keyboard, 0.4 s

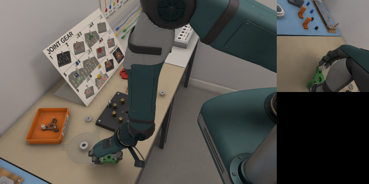R -102 687 340, 0 99 12, -100 0 -5, 54, tips 15 11 125, 24 79 126, 6 82 125. Base. Camera 733, 0 72 70, 100 -1 0

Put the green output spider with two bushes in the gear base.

> d4 r34 w14 e2 x15
